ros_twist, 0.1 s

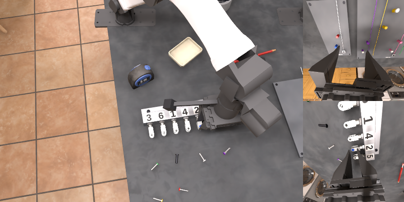R 437 -85 50, 5 0 -100, -99 -15 -4, 20. L 393 295 112, 3 0 -100, 8 100 0, 75. Camera 638 -209 728, -36 -1 -93, 0 100 -1

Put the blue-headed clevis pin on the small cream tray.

right_twist: {linear: {x: 0.001, y: 0.001, z: -0.014}, angular: {x: 0.00, y: 0.00, z: 0.00}}
right_gripper: {position: 0.020}
left_twist: {linear: {x: 0.000, y: 0.000, z: 0.000}, angular: {x: 0.00, y: 0.00, z: 0.00}}
left_gripper: {position: 0.075}
